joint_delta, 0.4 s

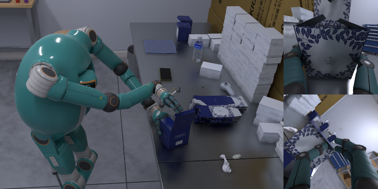R joints 71 -15 -43 41 -55 -107 123, 588 -11 985, 66 -76 -1, -39 -36 85, 17, tips 0 -16 144, 12 18 146, -12 17 146. L joints 34 37 -49 81 -158 -18 -69, 552 53 826, 67 -75 0, -75 -67 0, 126, tips 0 74 146, 12 -73 147, -12 -72 147. Torso joints 475. Base. Camera 669 -1266 1894, -17 82 -55, 97 24 4

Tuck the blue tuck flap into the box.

R446558510696556508408517t500491501i500508501m500508501 L500499499497500499501488t500492503i500507503m500506502 B500500500
